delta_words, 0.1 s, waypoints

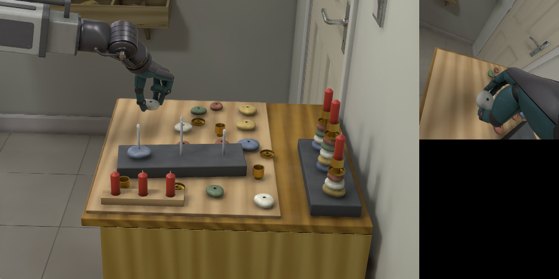R -126 765 1596, -1 100 0, 62 0 78, 36, tips 15 19 122, 24 69 123, 6 69 122, -8 28 64, -17 31 57. Base. Camera 1667, 1 48 88, 100 -3 0

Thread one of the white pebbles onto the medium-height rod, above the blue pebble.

R left 8 up 23 near 70 tipaway 0 close 14t502518496i499491498m500492497r500500498l501500501 B500500500
